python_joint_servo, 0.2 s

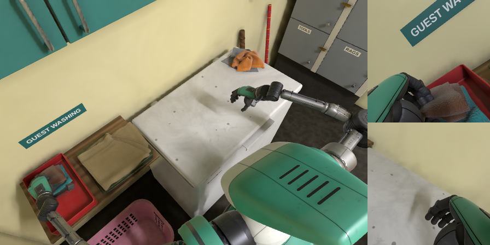R joints 53 87 -46 121 72 -50 34, 495 -302 1001, 11 14 -98, 99 12 12, 49, tips 14 15 124, 21 79 125, 4 79 125, -13 80 122, -28 82 110. L joints 55 60 -44 45 99 -21 -29, 654 621 908, 46 4 -89, -86 -21 -46, 30, tips 15 -24 124, 21 -69 125, 4 -70 125, -12 -69 122, -28 -70 109. Torso joints 259. Base. Camera 5 263 1906, 50 -26 -83, -52 -85 -4
right.servo_j([0.930, 1.518, -0.808, 2.110, 1.262, -0.868, 0.596])
right.gripper.move(0.049)
right.move_thumb(0.014, 0.015, 0.124)
right.move_index(0.021, 0.079, 0.125)
right.move_middle(0.004, 0.079, 0.125)
right.move_ring(-0.013, 0.080, 0.122)
right.move_little(-0.028, 0.082, 0.110)
left.servo_j([0.957, 1.042, -0.767, 0.791, 1.736, -0.361, -0.505])
left.gripper.move(0.030)
left.move_thumb(0.015, -0.024, 0.124)
left.move_index(0.021, -0.069, 0.125)
left.move_middle(0.004, -0.070, 0.125)
left.move_ring(-0.012, -0.069, 0.122)
left.move_little(-0.028, -0.070, 0.109)
torso.move(0.259)
base.move(0.000, 0.000, 0.000)

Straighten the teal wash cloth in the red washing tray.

right.servo_j([0.930, 1.519, -0.807, 2.112, 1.262, -0.867, 0.596])
right.move_thumb(0.015, 0.015, 0.124)
right.move_little(-0.028, 0.081, 0.109)
left.servo_j([0.920, 1.107, -0.796, 0.885, 1.700, -0.340, -0.400])
left.gripper.move(0.041)
left.move_thumb(0.015, -0.017, 0.124)
left.move_index(0.021, -0.077, 0.125)
left.move_middle(0.004, -0.077, 0.125)
left.move_ring(-0.012, -0.078, 0.122)
left.move_little(-0.027, -0.079, 0.109)
